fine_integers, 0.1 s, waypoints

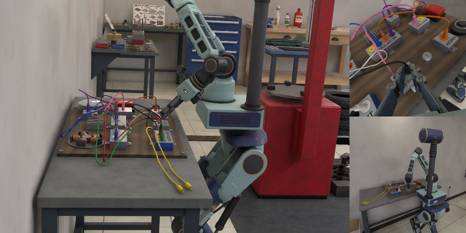R 265 175 70, 59 -35 -73, -51 -86 1, 17. Base. Camera 440 2002 548, -12 -96 -25, -99 11 5
26477,17474,7027,26549,-7155,10427,1714,0,0,0

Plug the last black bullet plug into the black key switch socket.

24308,20287,12153,26551,-7181,10416,1781,-10,-5,0
